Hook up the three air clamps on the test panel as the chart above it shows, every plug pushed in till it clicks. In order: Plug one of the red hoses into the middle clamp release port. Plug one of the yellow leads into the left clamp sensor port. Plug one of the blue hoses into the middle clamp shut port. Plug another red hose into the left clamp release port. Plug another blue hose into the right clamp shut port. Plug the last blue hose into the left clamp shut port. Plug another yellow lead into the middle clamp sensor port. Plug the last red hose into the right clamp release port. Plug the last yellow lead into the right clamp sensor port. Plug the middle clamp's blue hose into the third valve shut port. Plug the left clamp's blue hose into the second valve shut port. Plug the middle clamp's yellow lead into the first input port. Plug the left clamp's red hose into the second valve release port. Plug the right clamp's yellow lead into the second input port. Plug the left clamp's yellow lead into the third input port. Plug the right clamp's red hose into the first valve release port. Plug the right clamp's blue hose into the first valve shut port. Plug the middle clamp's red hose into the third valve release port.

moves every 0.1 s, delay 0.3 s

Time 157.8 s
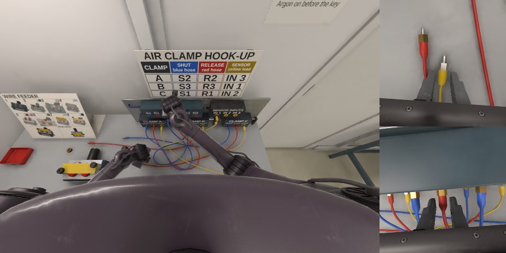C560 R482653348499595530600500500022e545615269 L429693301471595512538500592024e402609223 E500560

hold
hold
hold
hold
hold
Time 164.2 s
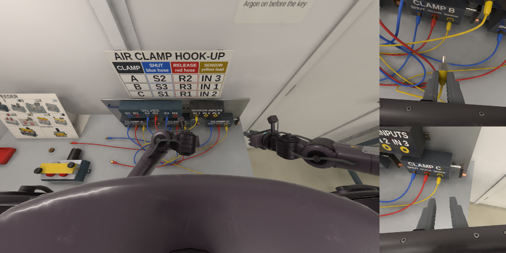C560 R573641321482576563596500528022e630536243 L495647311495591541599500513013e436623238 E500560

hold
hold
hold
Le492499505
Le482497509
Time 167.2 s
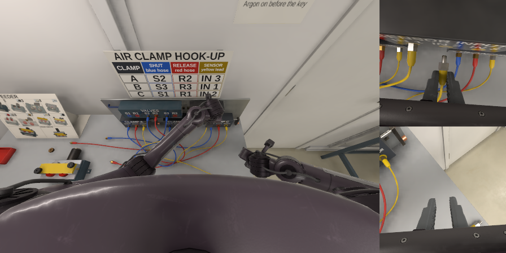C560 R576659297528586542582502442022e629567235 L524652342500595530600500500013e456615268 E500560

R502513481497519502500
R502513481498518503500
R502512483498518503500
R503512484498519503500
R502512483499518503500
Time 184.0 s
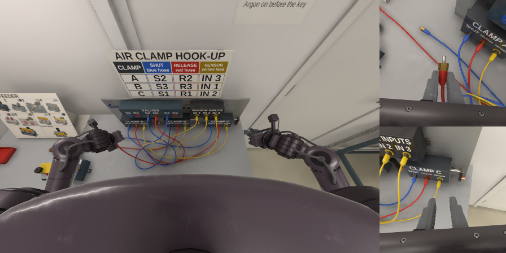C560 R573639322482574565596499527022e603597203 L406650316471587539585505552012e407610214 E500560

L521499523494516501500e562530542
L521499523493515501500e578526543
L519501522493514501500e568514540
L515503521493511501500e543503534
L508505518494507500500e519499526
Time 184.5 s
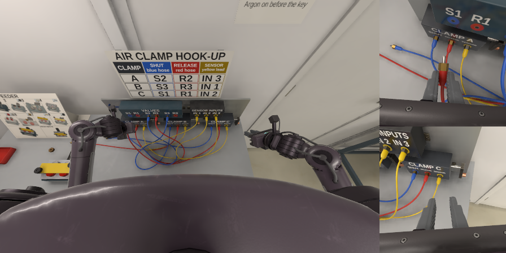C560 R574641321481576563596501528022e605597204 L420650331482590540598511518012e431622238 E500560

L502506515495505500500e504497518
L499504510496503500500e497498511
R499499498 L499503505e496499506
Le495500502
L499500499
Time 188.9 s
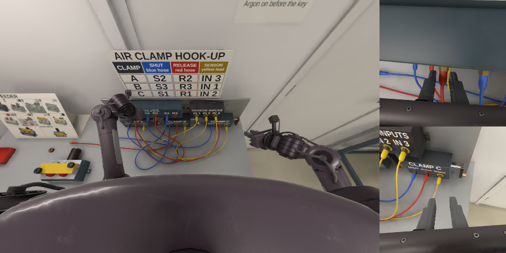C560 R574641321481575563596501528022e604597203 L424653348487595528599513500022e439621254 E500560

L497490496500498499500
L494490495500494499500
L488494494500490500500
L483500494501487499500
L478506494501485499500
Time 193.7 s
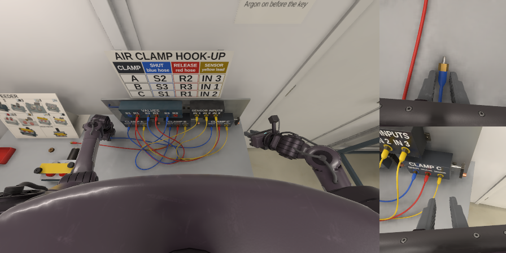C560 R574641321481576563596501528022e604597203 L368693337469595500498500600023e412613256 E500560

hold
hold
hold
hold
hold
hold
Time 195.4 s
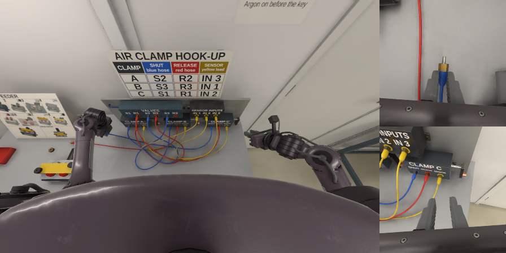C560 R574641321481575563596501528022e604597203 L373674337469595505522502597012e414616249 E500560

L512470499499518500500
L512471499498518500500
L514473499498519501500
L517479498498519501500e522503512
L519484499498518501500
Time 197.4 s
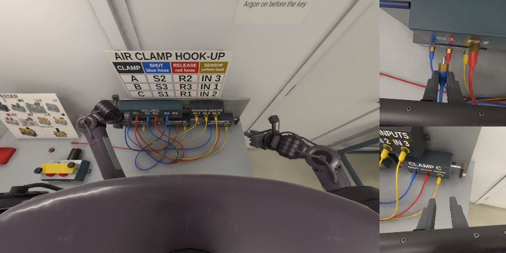C560 R574641321481576563596501528022e604597203 L414652341487595529599513501012e442622251 E500560

hold
hold
hold
L499498502
L499497506
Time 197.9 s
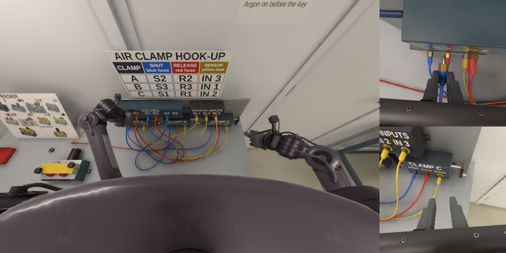C560 R574641321481575563596501528022e604597203 L414653343488595530599513500012e439622251 E500560

L499498507
L499499507
L499499506
L500498507
L500498509
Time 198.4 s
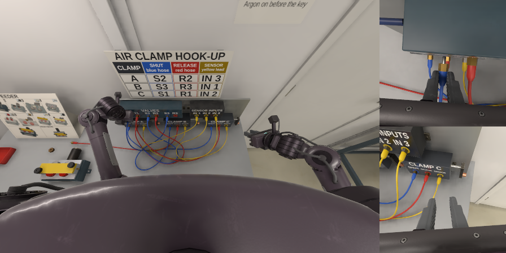C560 R574641321481576563596501528022e604597203 L413653346488595529599513500012e438621253 E500560

L500498510
L500498510
L500498511
L500498510
hold
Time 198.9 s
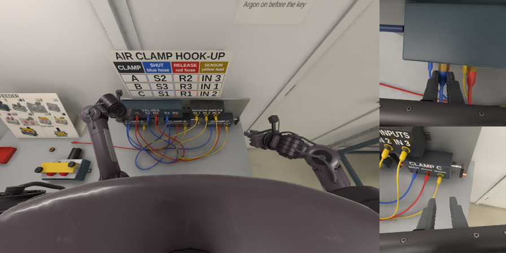C560 R574641321481575563596501528022e604597205 L413653349487595528599513500012e437620257 E500560

L500498505
L500498502
L500499500
L500499498
L500499497
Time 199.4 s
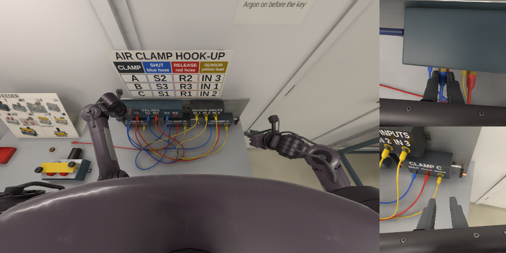C560 R574641321481575563596501528022e604597205 L413653350487595528599513500012e436620258 E500560

hold
hold
L501499499
L501499500500500500510
hold
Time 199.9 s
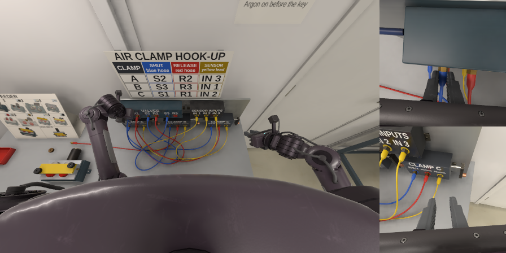C560 R574641321481576563596501528022e604597203 L413653348488595529599513500012e436621255 E500560

hold
hold
hold
hold
L499498498
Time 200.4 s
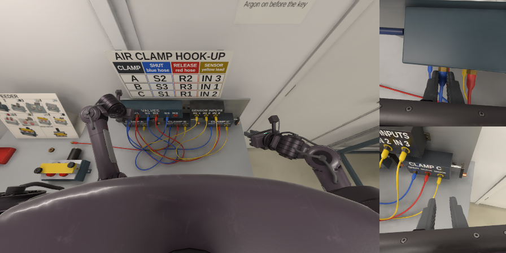C560 R574641321481575563596501528022e604597203 L413653349487595529599513500015e436621255 E500560

L499495498
L499492497
L496491495500497500500
L491491494500494500500
L483494492500490499500
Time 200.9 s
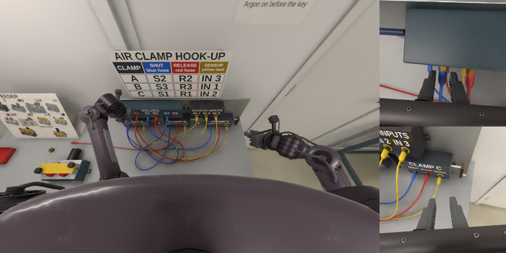C560 R574641321481576563596501528022e604597203 L413651349488595529599513500022e437621256 E500560

L475500491500487498500
L469506490501484499500
L465510489501483499500
L464510489501482498500
L464507490501482499500
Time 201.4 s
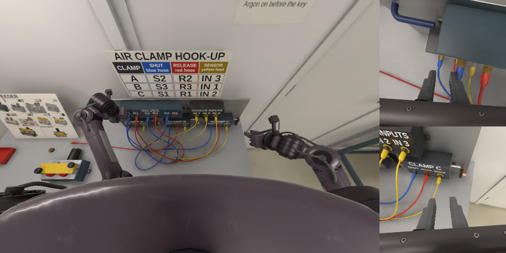C560 R574641321481575563596501528022e604597203 L405649345484595527598511517022e440621256 E500560

L464504490501482499500
L463502490501482499500
L463501489501482499500
L462500489501482499500
L462500489502482499500
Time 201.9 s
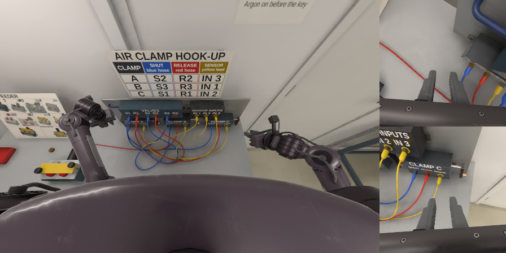C560 R574641321481576563596501528022e604597203 L383654340478595521585508552022e428620252 E500560

L463501490502482499500
L465505490501482500500
L466510491501482500500
L468517491502482500500
L470521492502482500500
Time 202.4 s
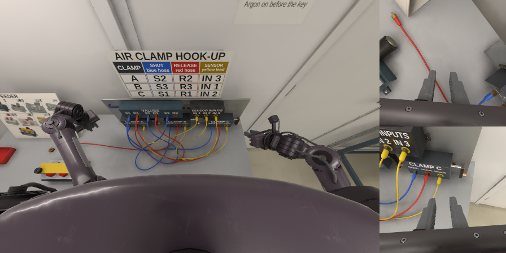C560 R574641321481576563596501528022e604597203 L365655335474595516565505576022e421618252 E500560

L471524493502482500500
L472525494502483500500
L475525494502484500500
L478525494502485500500
L483523495501488500500
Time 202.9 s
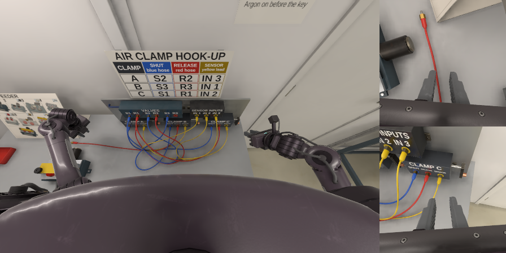C560 R574641321481576563596501528022e604597203 L347666331471595509535502594022e411614250 E500560

L489520497501492500500
L496514498501495500500
L500508499
hold
L501500499
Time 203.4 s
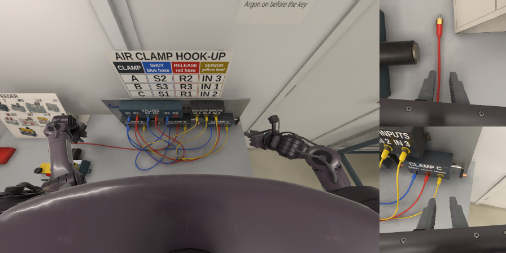C560 R574641321481576563596501528022e605597203 L337679329470595504513500599022e405609254 E500560

L501499499e496498500
hold
hold
B500501500
B500508500
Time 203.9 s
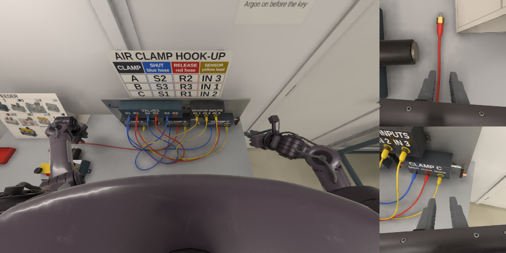C560 R574641321481576563596501528022e604597203 L337681329470595504512500599022e404609255 E500560

B500521500
B500534500
B501541500
B501541500
B500534500
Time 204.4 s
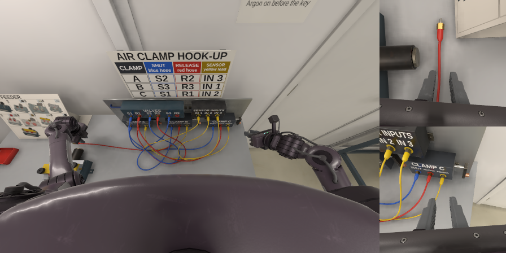C560 R573641321480575563596501528022e603597203 L336679329469595504512500599022e403609254 E500560

B500520500
hold
hold
hold
hold
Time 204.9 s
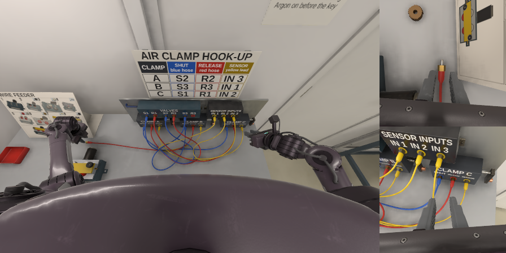C560 R576640321482576563596500528022e608596203 L340681329470595504512500599022e408609254 E500560

hold
hold
hold
hold
hold
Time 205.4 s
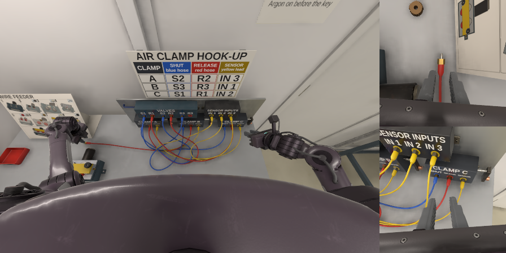C560 R574641321481576563596500528022e605597203 L338681329470595504512500599022e404609255 E500560

hold
L500508499497499500500
L499518498495497501500
L498524498494497501500
L499525498495498501500
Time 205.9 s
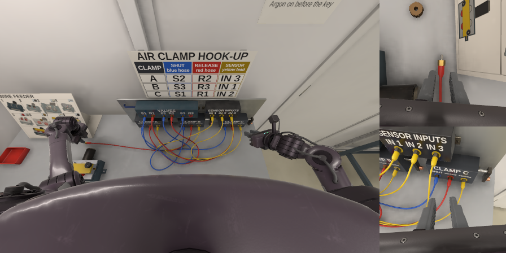C560 R574641321481576563596501528022e604597203 L337681329470595503512500599022e403609255 E500560

L500517498
L501508498
L501502498
L501500498500499500500
hold
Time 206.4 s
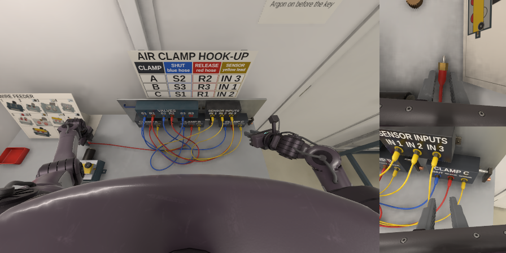C560 R574641321481576563596501528022e605597203 L337693328469595494508509599022e403604264 E500560

L501500499500500500477
hold
hold
hold
hold
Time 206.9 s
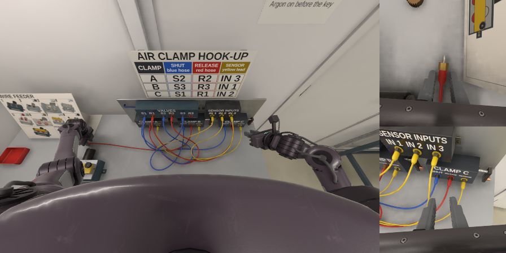C560 R574641321481576563596501528022e604597203 L337693328468595494507508599022e402603265 E500560

hold
hold
hold
L501495498
L501490499500501500500
L502481499500502500500
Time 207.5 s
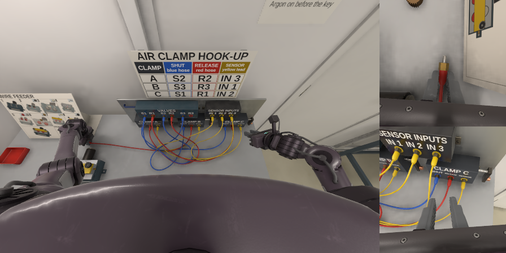C560 R574641321481576563596501528022e604597203 L337693328468595494507508599013e403604265 E500560

L505473499500503500500
L513468499500505500500
L522465500500508500500
L532464500500510499500
L538464500500511499500
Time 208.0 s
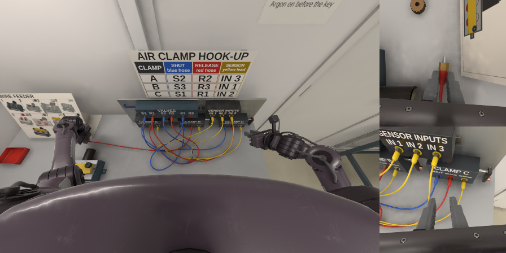C560 R574641321481576563596500528022e605597203 L340682328468595496512508599013e404608256 E500560

L541464501501512499500
L542464501501513499500
L542464501500513500500
L542464501500512500500
L543465501500512499500
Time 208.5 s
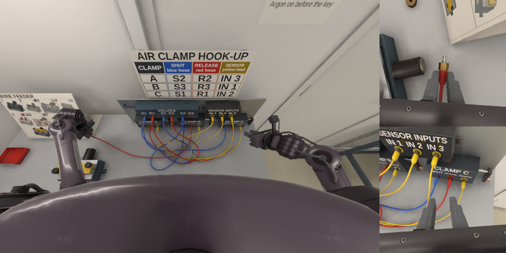C560 R574641321481576563596501528022e604597203 L357664329469595504531507595013e412615248 E500560

L544466501500513499500
L545471502500513499500e533506510
L548477502500513499500e533504508
L551486503500513499500
L554493503500513499500
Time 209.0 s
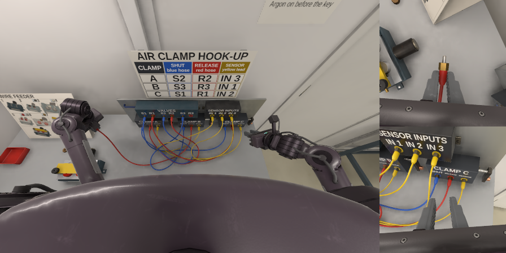C560 R574641321481576563596501528022e604597203 L380645329471595512553506585013e428621247 E500560

L556497502501513498500
L556499502501513498500
L556500502500513499500e516501492
R499499499 L556500501500513499500
L555499502500514498500
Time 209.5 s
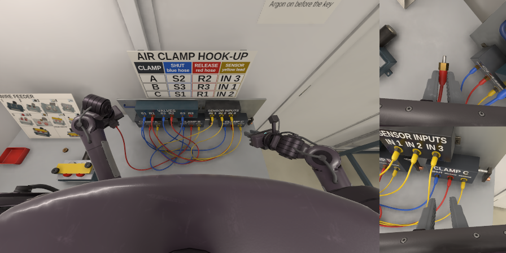C560 R574641321481576563596501528022e604597203 L409640331476595519572504569013e443623245 E500560

L555500502500514498500
L555500502501513499500
L555501501501513499500e506500501
L555502501500513498500
L555502502500513498500
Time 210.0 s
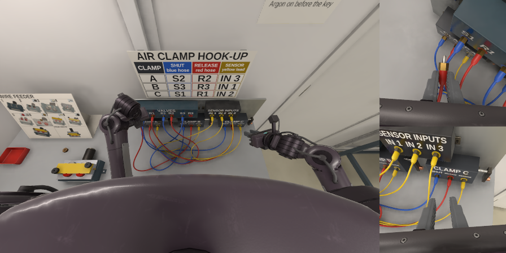C560 R573641321481576563596501528022e604597203 L440640332482595524587504549013e449623240 E500560

L555502503500514499500
L555503502500514499500
L554503502500513498500
L553503502500513498500e510496516
L547505503500512498500e509496518
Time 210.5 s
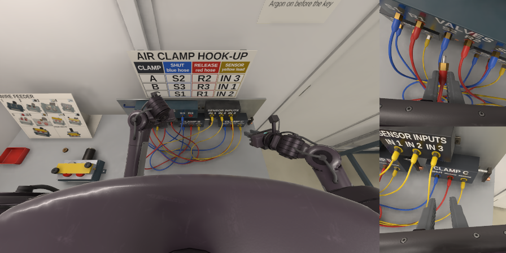C560 R573641321481576563596501528022e604597203 L470641334490595528597502525013e451623243 E500560

L541507505500510499500e504496519
L530511508500507499500e499496520
L520514510501505499500e495496519
L511516510e492496517
L506514509500501499500e492496515
